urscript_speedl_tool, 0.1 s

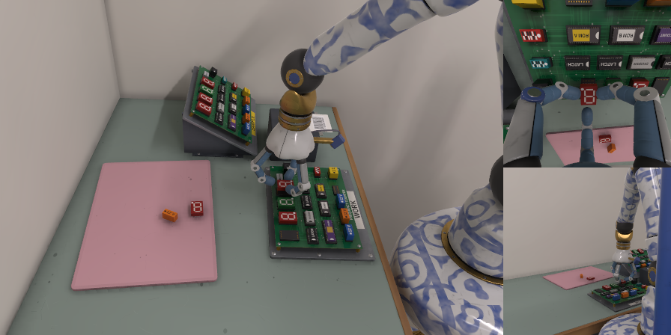R 97 553 630, -2 100 -3, -49 -4 -87, 29, tips 0 -19 134, 19 13 133, -23 13 133. Base. Camera 594, 4 63 78, 100 -6 0

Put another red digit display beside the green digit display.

speedl(in_tool([-0.004, 0.000, 0.017, 0.00, 0.00, 0.00]), a=5)
rq_move(228)
set_thumb([0.000, 0.000, 0.000])
set_index([0.000, 0.000, 0.000])
set_middle([0.000, 0.000, 0.000])
set_base([0.000, 0.000, 0.00])
